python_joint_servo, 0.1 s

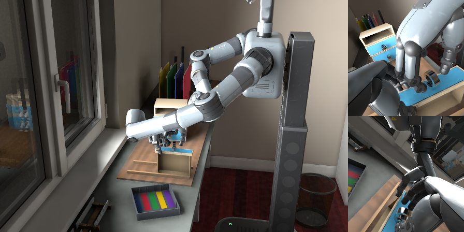R joints 78 -3 -96 88 38 -85 115, 403 249 164, 0 0 -100, 100 5 0, 37, tips 16 20 123, 26 74 124, 6 73 124, -13 40 67. L joints 39 61 -59 68 -61 79 96, 464 247 130, -35 0 -94, 2 100 -1, 35, tips 16 -21 123, 26 -72 124, 6 -72 124, -14 -43 57. Torso joints 721. Base. Camera 99 1905 967, 17 -91 -37, -98 -18 1
right.servo_j([1.361, -0.058, -1.683, 1.543, 0.658, -1.487, 2.012])
right.gripper.move(0.037)
right.move_thumb(0.016, 0.020, 0.123)
right.move_index(0.026, 0.074, 0.124)
right.move_middle(0.006, 0.073, 0.124)
right.move_ring(-0.013, 0.040, 0.067)
left.servo_j([0.682, 1.058, -1.038, 1.193, -1.060, 1.386, 1.675])
left.gripper.move(0.035)
left.move_thumb(0.016, -0.021, 0.123)
left.move_index(0.026, -0.072, 0.124)
left.move_middle(0.006, -0.072, 0.124)
left.move_ring(-0.014, -0.043, 0.057)
torso.move(0.721)
base.move(0.000, 0.000, 0.000)

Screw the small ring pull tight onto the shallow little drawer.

right.servo_j([1.368, -0.028, -1.694, 1.572, 0.640, -1.431, 1.955])
right.gripper.move(0.030)
right.move_thumb(0.016, 0.023, 0.123)
right.move_index(0.026, 0.071, 0.124)
right.move_middle(0.006, 0.068, 0.124)
left.servo_j([0.682, 1.058, -1.038, 1.193, -1.059, 1.387, 1.674])
left.gripper.move(0.020)
left.move_thumb(0.021, -0.058, 0.110)
left.move_index(0.024, -0.053, 0.119)
left.move_middle(0.006, -0.053, 0.117)
left.move_ring(-0.013, -0.042, 0.057)
